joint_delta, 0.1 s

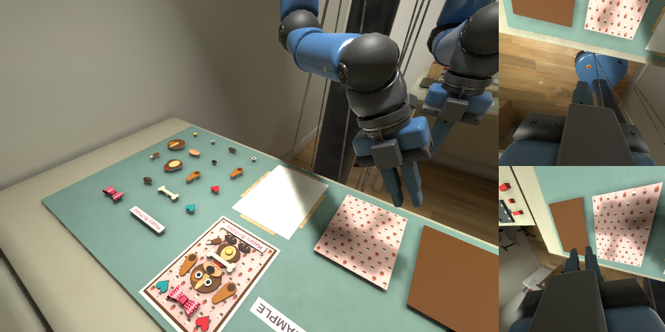R joints -35 19 79 23 -76 42, 482 173 145, 7 52 -85, -11 -85 -52, 16. L joints 1 -23 131 0 -107 -9, 284 218 146, 0 0 -100, -14 -99 0, 0. Torso joints 845. Base. Camera 866 81 423, -72 -37 -59, -47 89 1

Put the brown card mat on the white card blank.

R472527446509555514500 L499500500500500501500
